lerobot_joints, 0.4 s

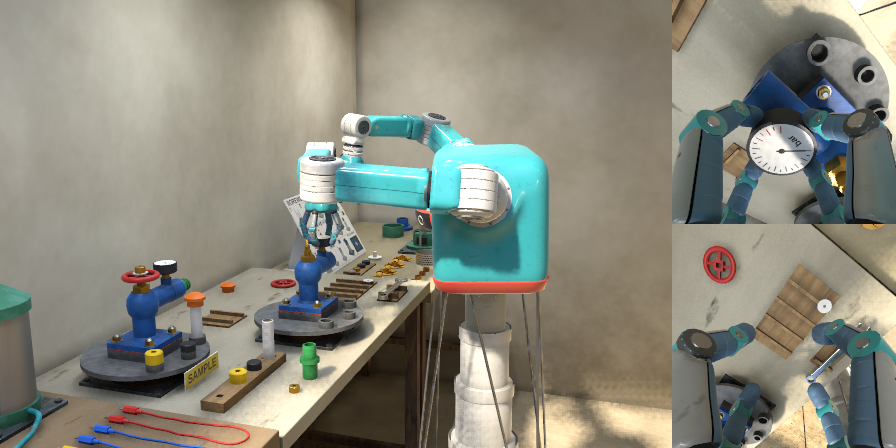R joints 75 95 -57 122 -78 88 69, 387 -377 274, 14 1 -99, -91 39 -13, 65, tips 0 -39 123, 38 0 123, 0 40 124, -39 0 123. L joints 95 17 -69 84 -88 95 -109, 410 -42 218, 2 1 -100, -97 26 -1, 45, tips 0 28 122, 31 0 123, 0 -30 123, -28 0 122. Torso joints 450. Base. Camera 101 1750 605, 15 -97 -19, -99 -15 -2
{"right_j1.pos": 74.5, "right_j2.pos": 94.8, "right_j3.pos": -57.2, "right_j4.pos": 121.6, "right_j5.pos": -77.5, "right_j6.pos": 87.8, "right_j7.pos": 68.8, "right_grip.pos": 52, "right_thumb_x.pos": 0.0, "right_thumb_y.pos": -38.9, "right_thumb_z.pos": 123.4, "right_index_x.pos": 38.3, "right_index_y.pos": 0.0, "right_index_z.pos": 123.5, "right_middle_x.pos": 0.0, "right_middle_y.pos": 39.6, "right_middle_z.pos": 123.7, "right_ring_x.pos": -38.8, "right_ring_y.pos": 0.0, "right_ring_z.pos": 123.1, "left_j1.pos": 95.0, "left_j2.pos": 17.5, "left_j3.pos": -69.0, "left_j4.pos": 84.4, "left_j5.pos": -87.7, "left_j6.pos": 94.5, "left_j7.pos": -109.4, "left_grip.pos": 36, "left_thumb_x.pos": 0.0, "left_thumb_y.pos": 28.5, "left_thumb_z.pos": 122.0, "left_index_x.pos": 30.9, "left_index_y.pos": 0.0, "left_index_z.pos": 122.6, "left_middle_x.pos": 0.0, "left_middle_y.pos": -29.8, "left_middle_z.pos": 122.9, "left_ring_x.pos": -27.8, "left_ring_y.pos": 0.0, "left_ring_z.pos": 122.3, "t1.pos": 449.8, "forward.pos": 0.0, "left.pos": 0.0, "turn_left.pos": 0.0}

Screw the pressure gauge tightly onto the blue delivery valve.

{"right_j1.pos": 74.5, "right_j2.pos": 94.8, "right_j3.pos": -57.2, "right_j4.pos": 121.5, "right_j5.pos": -77.5, "right_j6.pos": 87.7, "right_j7.pos": 68.7, "right_grip.pos": 52, "right_thumb_x.pos": 0.0, "right_thumb_y.pos": -39.0, "right_thumb_z.pos": 123.4, "right_index_x.pos": 38.4, "right_index_y.pos": 0.0, "right_index_z.pos": 123.4, "right_middle_x.pos": 0.0, "right_middle_y.pos": 39.7, "right_middle_z.pos": 123.4, "right_ring_x.pos": -38.8, "right_ring_y.pos": 0.0, "right_ring_z.pos": 123.1, "left_j1.pos": 95.1, "left_j2.pos": 17.2, "left_j3.pos": -69.0, "left_j4.pos": 84.2, "left_j5.pos": -87.7, "left_j6.pos": 94.5, "left_j7.pos": -111.0, "left_grip.pos": 35, "left_thumb_x.pos": 0.0, "left_thumb_y.pos": 29.8, "left_thumb_z.pos": 122.1, "left_index_x.pos": 32.2, "left_index_y.pos": 0.0, "left_index_z.pos": 122.6, "left_middle_x.pos": 0.0, "left_middle_y.pos": -30.8, "left_middle_z.pos": 122.9, "left_ring_x.pos": -28.9, "left_ring_y.pos": 0.0, "left_ring_z.pos": 122.4, "t1.pos": 449.8, "forward.pos": -0.1, "left.pos": 0.0, "turn_left.pos": 0.0}
